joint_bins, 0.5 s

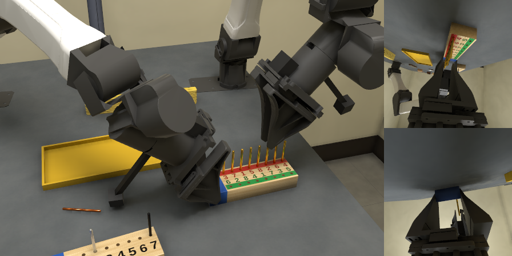R joints 44 57 55 33 50 -41, 426 176 16, -12 77 -63, -99 -15 1, 50. L joints -11 15 101 66 48 -92, 396 281 78, 10 -66 -74, 99 15 -1, 18. Camera 900 81 461, -82 12 -56, 15 99 0

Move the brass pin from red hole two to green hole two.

128 128 128 128 128 128 134 128 128 133 123 128 128 61
